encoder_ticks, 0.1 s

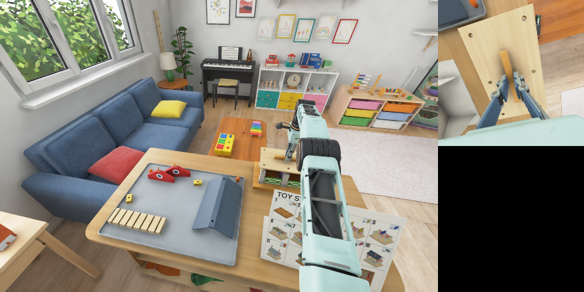R joints 2 74 -8 27 7 78 84, 738 -48 190, 1 -1 -100, 100 2 1, 15. Torso joints 443. Base. Camera 4 154 810, 75 17 -63, 22 -98 0
2071,2893,1959,2353,2132,2939,2999,15,443,0,0,2048

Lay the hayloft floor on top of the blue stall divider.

2072,2896,1959,2348,2132,2940,2998,8,443,0,0,2048
